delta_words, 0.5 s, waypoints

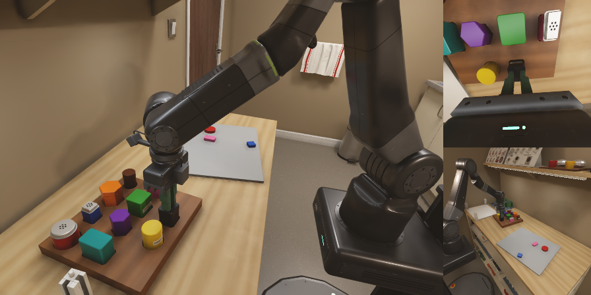R -93 410 435, 0 100 0, 35 0 94, 13. Camera 497, 4 50 87, 100 -8 0

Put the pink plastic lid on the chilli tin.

R right 10 up 33 away 63 ccw 1 open 33
